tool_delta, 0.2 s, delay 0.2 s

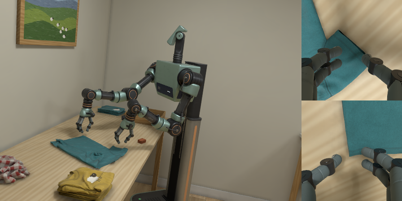R -361 592 1755, -3 100 -4, -65 -5 -76, 32, tips 0 -25 145, 12 24 146, -12 24 147. L -102 586 1620, -21 97 15, 86 11 49, 32, tips 0 25 146, 12 -24 147, -12 -24 147. Base. Camera 646, 2 19 98, 99 -12 0

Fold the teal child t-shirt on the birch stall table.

R501502507500500500501t500500500i500500500m500500500 L496504507501498492499t500499500i500500500m500500500 B500500500
